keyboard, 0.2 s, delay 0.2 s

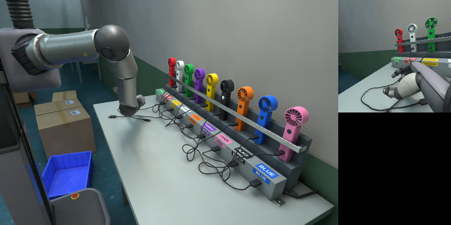R -172 382 920, -51 45 73, 77 -14 62, 19, tips 13 18 105, 13 61 106, 5 37 62, -8 34 55. Base. Camera 1269, 0 43 90, 100 -1 0

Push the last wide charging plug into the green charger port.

> a15 f12 s1 k3 q12 l2
